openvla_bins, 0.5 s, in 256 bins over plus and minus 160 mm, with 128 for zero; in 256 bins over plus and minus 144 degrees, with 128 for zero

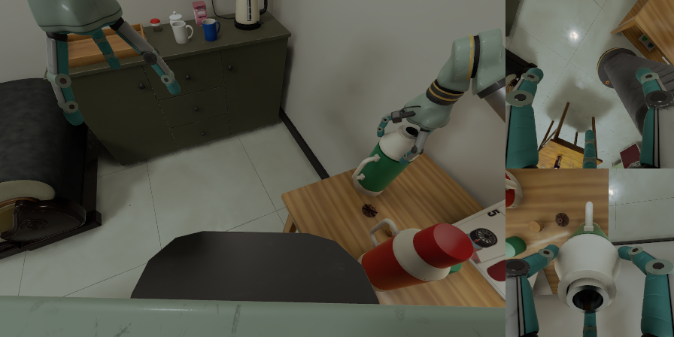R 407 -69 593, 0 57 82, 24 -79 56, 95, tips 0 -59 146, 47 27 146, -47 28 146. L -208 -131 344, 0 58 82, 100 1 -1, 142, tips 0 82 147, 71 -41 147, -71 -41 147. Base. Camera 656, 0 -57 -82

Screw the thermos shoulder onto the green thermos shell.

128 130 126 128 101 89 211 128 122 128 138 133 128 120 132 128 128 128 128 128 128 128 255 128 128 128 128 128 128 128 128 128 128 128 128
